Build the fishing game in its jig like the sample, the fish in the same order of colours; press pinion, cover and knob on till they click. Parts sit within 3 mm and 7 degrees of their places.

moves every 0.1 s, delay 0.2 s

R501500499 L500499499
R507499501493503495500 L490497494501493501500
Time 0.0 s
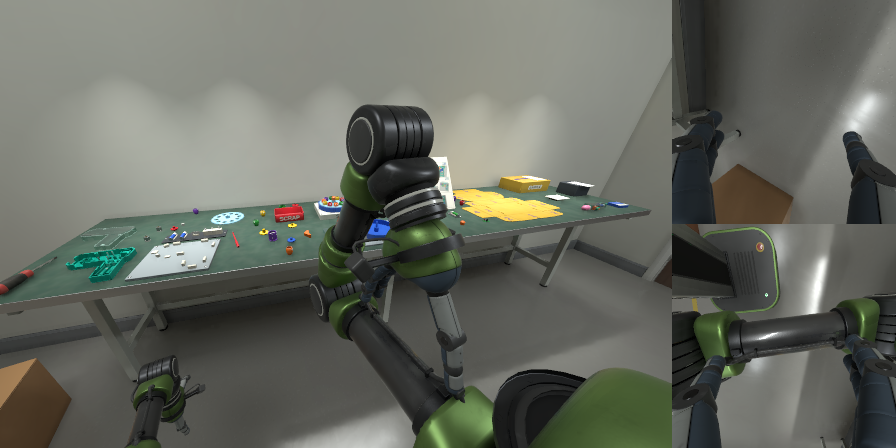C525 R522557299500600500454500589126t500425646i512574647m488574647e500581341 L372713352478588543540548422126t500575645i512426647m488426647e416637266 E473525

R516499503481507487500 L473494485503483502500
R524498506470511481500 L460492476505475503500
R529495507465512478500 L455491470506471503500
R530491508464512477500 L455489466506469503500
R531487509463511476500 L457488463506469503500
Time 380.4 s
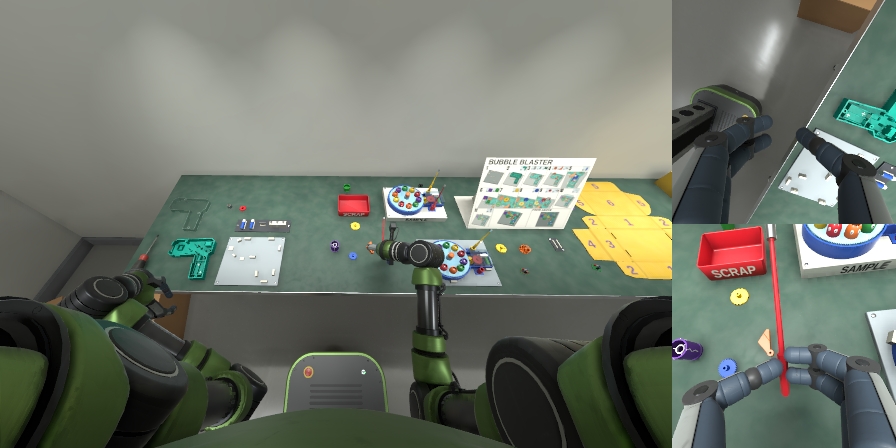C554 R549674352502578563600500497001t500490629i512509630m488508631e554651234 L379657295500600500465500594025t500522646i512479647m488479647e445652242 E500554

R567498488517508497500
R567498488517508497500
R567498489516508497500
R567498489516508497500
R567497489516508496500
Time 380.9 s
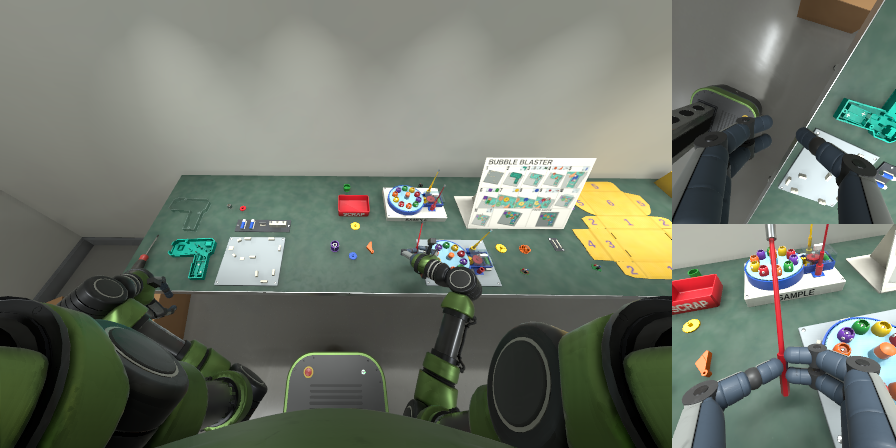C554 R578673348512559580599500485001t500490629i512509630m488508631e546650227 L379657296500600500465500594025t500522646i512479647m488479647e445652242 E500554

R567497489515508496500
R567497489515508496500t500503499m500494496
R567498489514507496500
R567497489513507495500
R566498489512506495500
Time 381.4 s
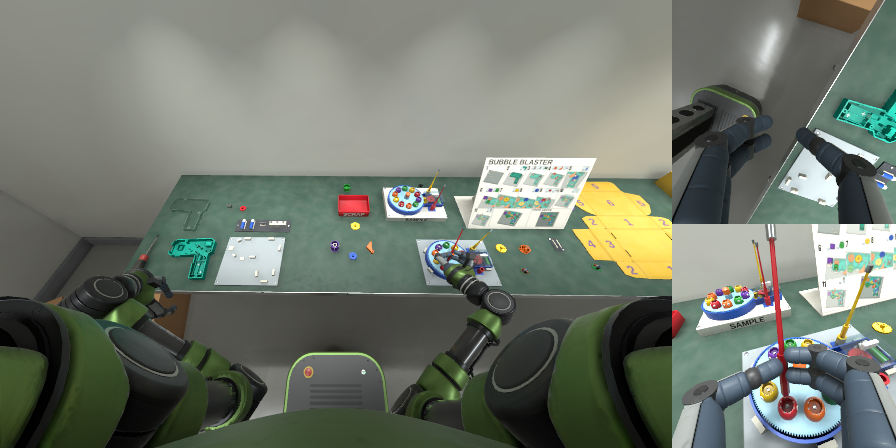C554 R608671344524538589597500474001t500490629i512509630m488508631e545651235 L379657296500600500465500594025t500522646i512479647m488479647e445652242 E500554

R564500490511506496500
R558505491509505497500
R542512493507504497500
R524518495505503498500
R510515497
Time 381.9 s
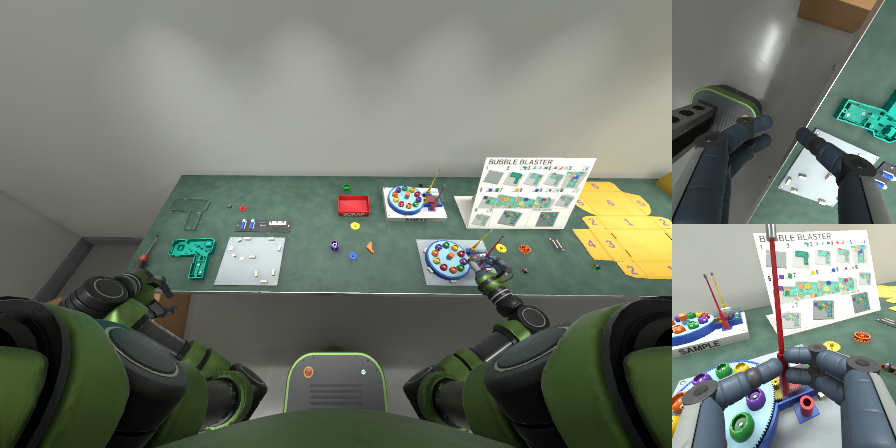C554 R634672341532522592594499467001t500490629i512509630m488508631e557652244 L379657296500600500465500594025t500522646i512479647m488479647e445652242 E500554

hold
hold
hold
hold
hold
R499502499500501499500
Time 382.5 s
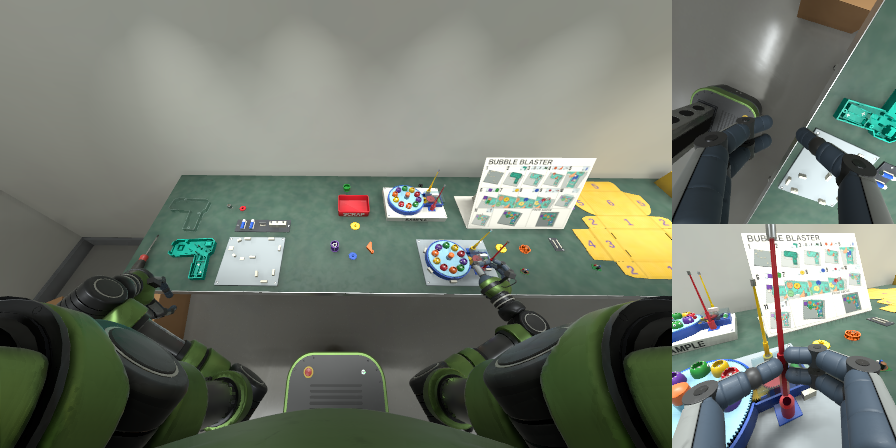C554 R637676340534520592594499465001t500490629i512509630m488508631e558652245 L379657296500600500465500594025t500522646i512479647m488479647e445652242 E500554

R499505498
R499507498
R500507498
R501505499
R501504499
R500502500501500499500
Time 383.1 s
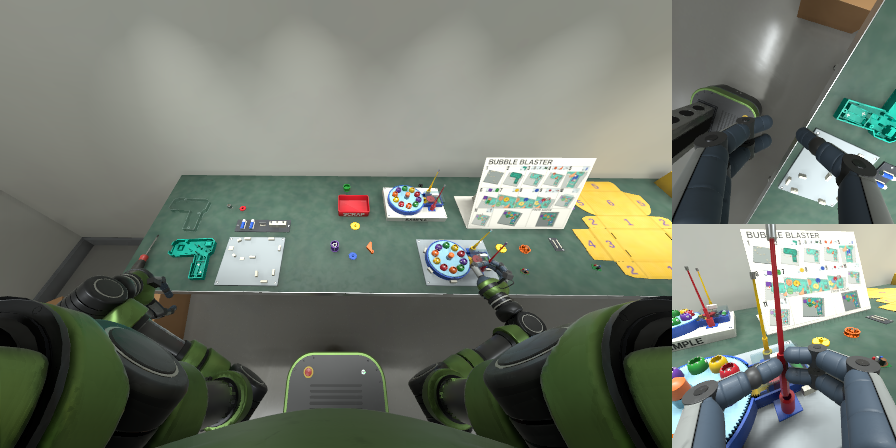C554 R637679340535519592593498465001t500490629i512509630m488508631e558652245 L379657296500600500465500594025t500522646i512479647m488479647e445652242 E500554

R500502500502500499500
R499501500505500498500
R499501498507500497500
R499501496509500497500
R499501495510500496500
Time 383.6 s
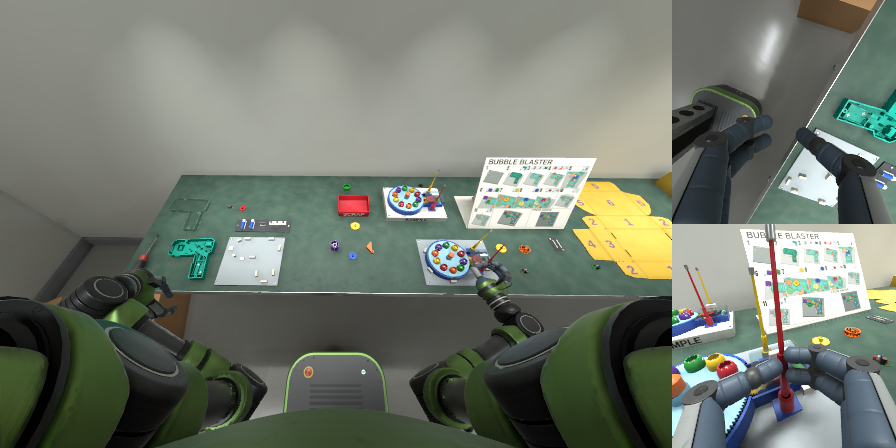C554 R637680340535515592593498464001t500490629i512509630m488508631e559652245 L379657296500600500465500594025t500522646i512479647m488479647e445652242 E500554

R499501496509500496500
R499500496508500497500
R499500497505500498500
hold
hold
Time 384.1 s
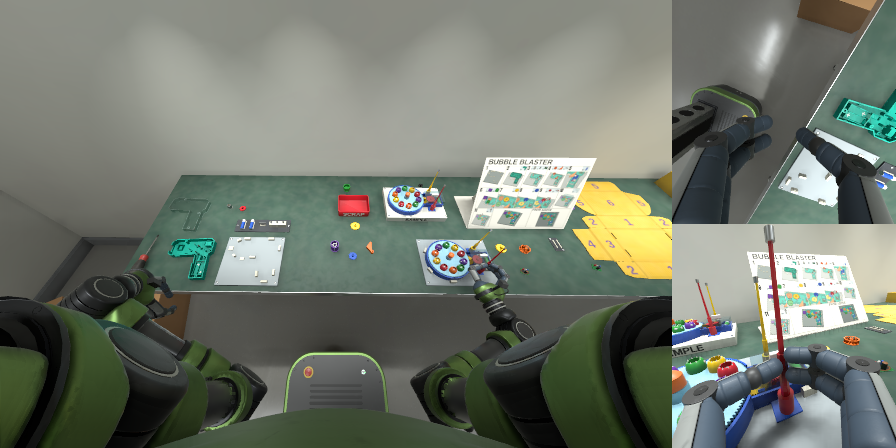C554 R637680339536502593593498464001t500490629i512509630m488508631e559652245 L379657296500600500465500594025t500522646i512479647m488479647e445652242 E500554

hold
R500504499
R499508499
R499511499
R500511499
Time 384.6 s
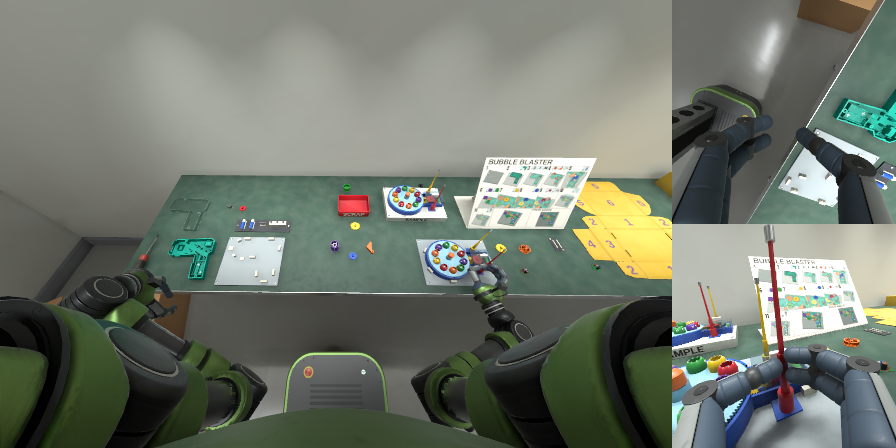C554 R636682338536500593593498464001t500490629i512509630m488508631e560652245 L379657296500600500465500594025t500522646i512479647m488479647e445652242 E500554

R500508499
hold
hold
hold
Rt500502499i500496498m500496497
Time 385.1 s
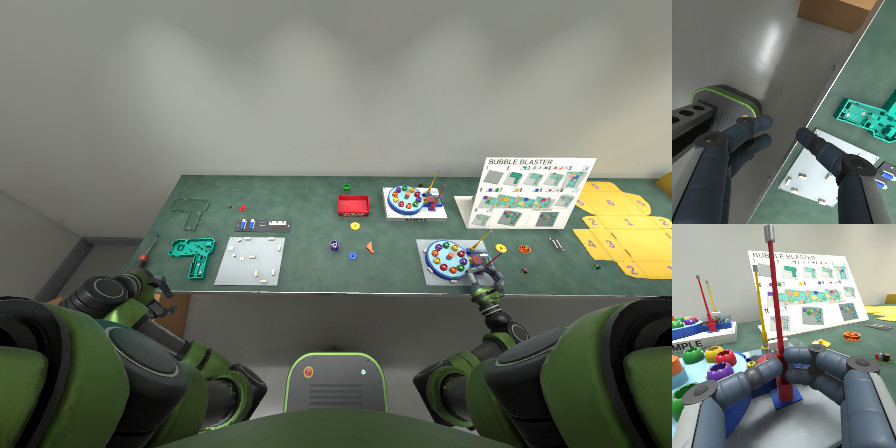C554 R636685338536500593593498464001t500490629i512509630m488508631e561652246 L379657296500600500465500594025t500522646i512479647m488479647e445652242 E500554

Rt500501500i500499499m500498499
Rt500499500i500501500m500501500
Rt500498500i500502500m500502500
Rt500496500i500504500m500504500
Rt500495500i500505500m500505500
Ri500505500m500505500
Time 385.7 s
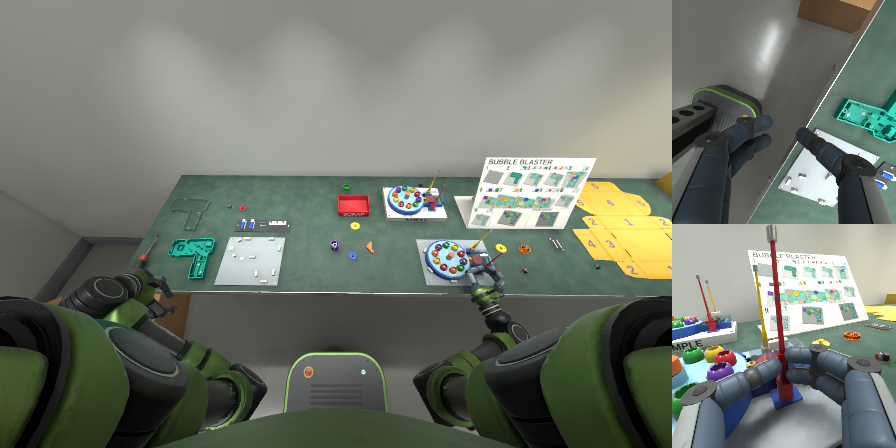C554 R636685338536500593593498464004t500488630i512510631m488510631e561652246 L379657296500600500465500594025t500522646i512479647m488479647e445652242 E500554

hold
Rt500499500
hold
hold
hold
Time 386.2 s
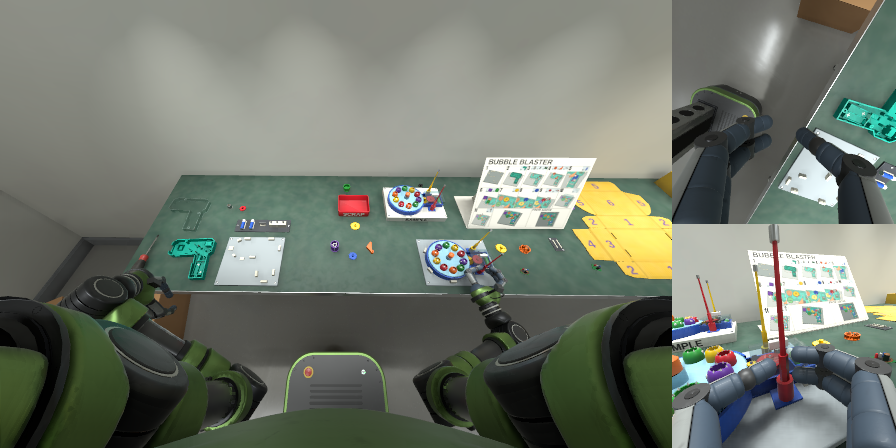C554 R636685338536500593593498464014t500484630i512515631m488515631e561652246 L379657296500600500465500594025t500522646i512479647m488479647e445652242 E500554

hold
hold
hold
hold
hold
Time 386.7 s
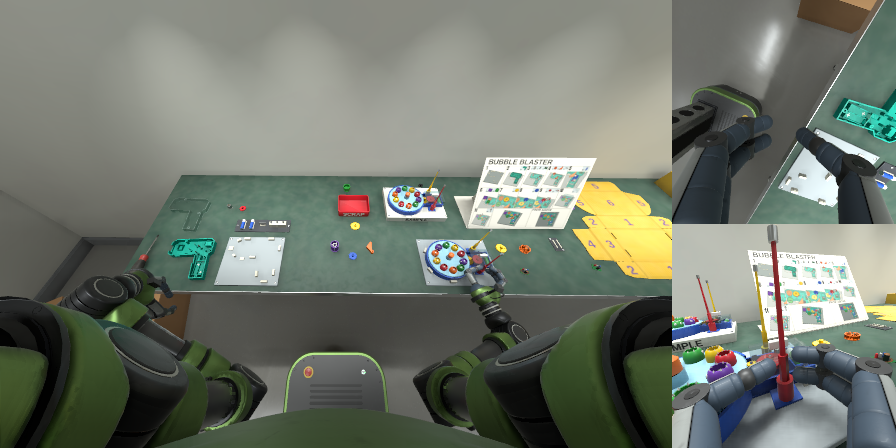C554 R636685338536500593593498464015t500484630i512516631m488515631e561652246 L379657296500600500465500594025t500522646i512479647m488479647e445652242 E500554

hold
hold
hold
hold
hold
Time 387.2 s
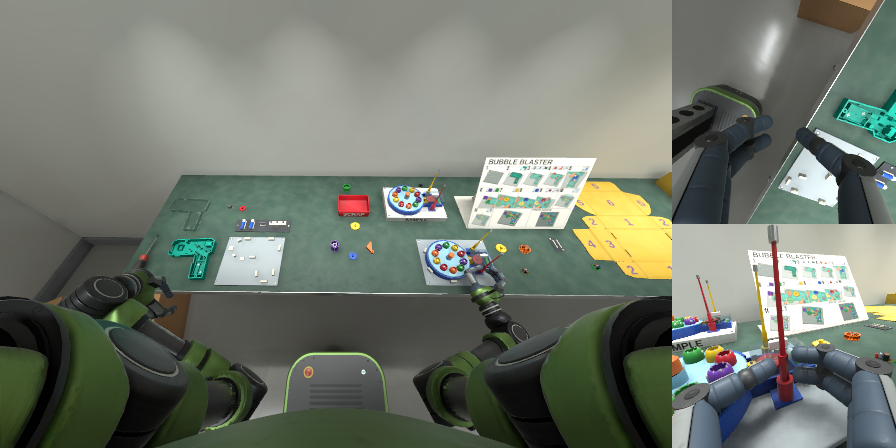C554 R636685338536500593593498464015t500484630i512516631m488515631e561652246 L379657296500600500465500594025t500522646i512479647m488479647e445652242 E500554

R496498490
R493495480
R493490469497500501500
R497484463494500503500
R509475461488500505500
R520468464484500507500
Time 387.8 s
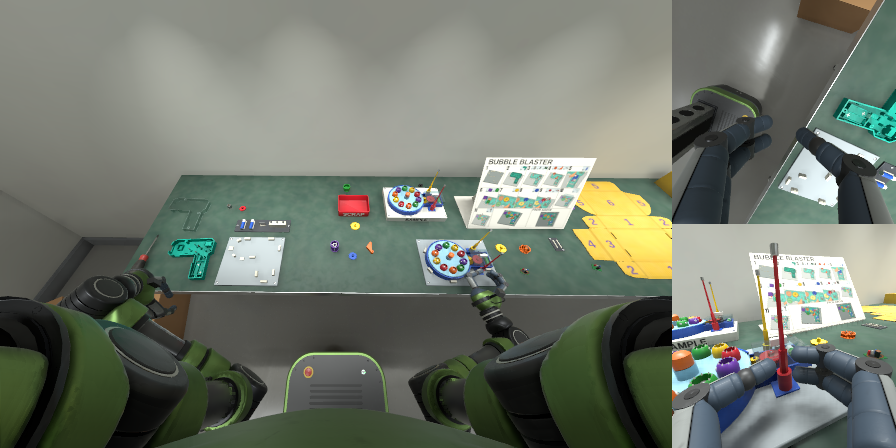C554 R634683331536502593593498464015t500484630i512516631m488515631e554652243 L379657296500600500465500594025t500522646i512479647m488479647e445652242 E500554

R525468470484500506500
R522475477487501505500
R514485486
hold
R502497498499500500500
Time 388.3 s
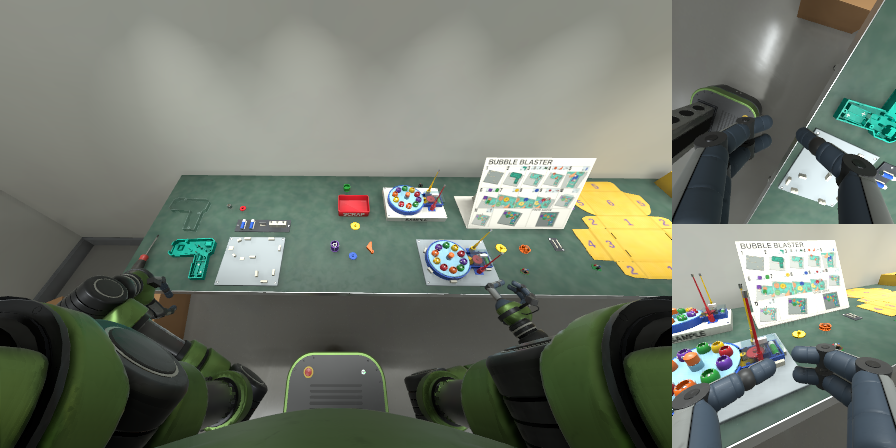C554 R642672318535524590593498465015t500484630i512516631m488515631e555652243 L379657296500600500465500594025t500522646i512479647m488479647e445652242 E500554

R500499499
hold
hold
hold
hold
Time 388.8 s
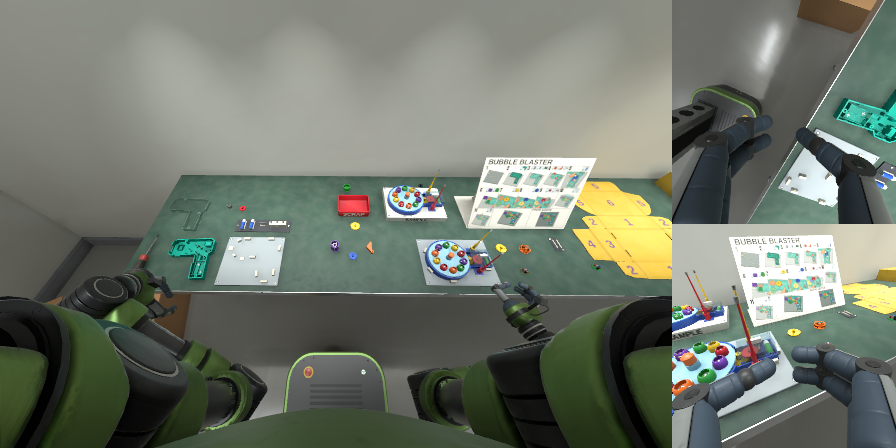C554 R643671317535526590593498464015t500484630i512516631m488515631e556652244 L379657296500600500465500594025t500522646i512479647m488479647e445652242 E500554

hold
hold
hold
hold
hold
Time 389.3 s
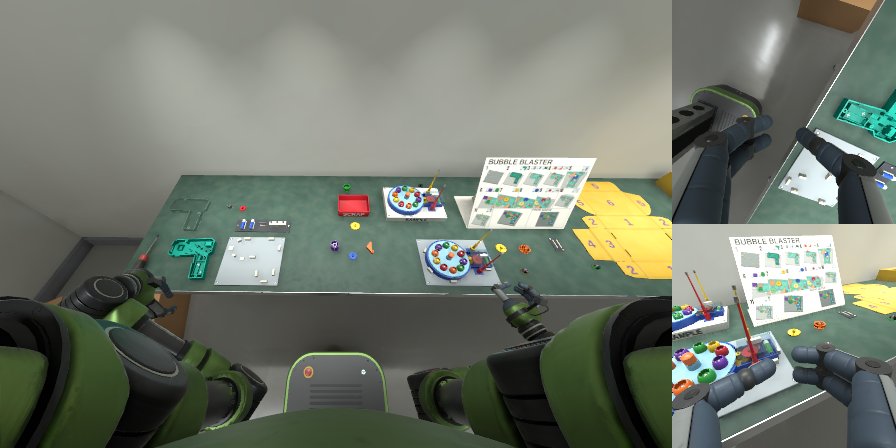C554 R643671317535526590593498464015t500484630i512516631m488515631e556652244 L379657296500600500465500594025t500522646i512479647m488479647e445652242 E500554

hold
hold
hold
hold
hold
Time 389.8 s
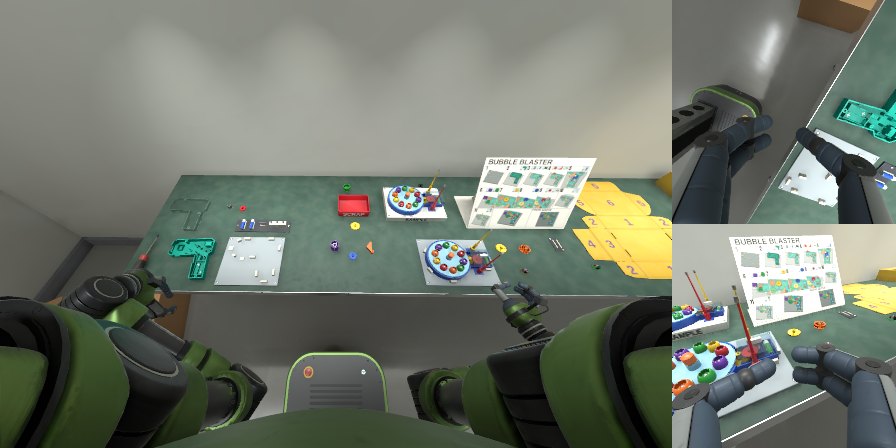C554 R643671317535526590593498464015t500484630i512516631m488515631e556652244 L379657296500600500465500594025t500522646i512479647m488479647e445652242 E500554

done
